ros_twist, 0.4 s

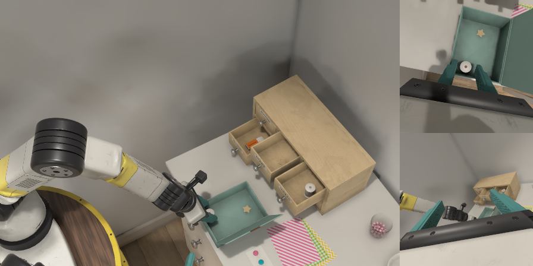R 451 -337 1242, 62 76 -18, 69 -64 -34, 110. L 559 -55 866, 42 0 -91, 0 -100 -1, 43. Camera 304 -673 2350, 20 49 -85, 89 -46 -5

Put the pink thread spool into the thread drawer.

right_twist: {linear: {x: 0.000, y: 0.000, z: 0.000}, angular: {x: 0.00, y: 0.00, z: 0.00}}
right_gripper: {position: 0.110}
left_twist: {linear: {x: 0.010, y: 0.002, z: -0.046}, angular: {x: 0.00, y: 0.00, z: 0.00}}
left_gripper: {position: 0.043}
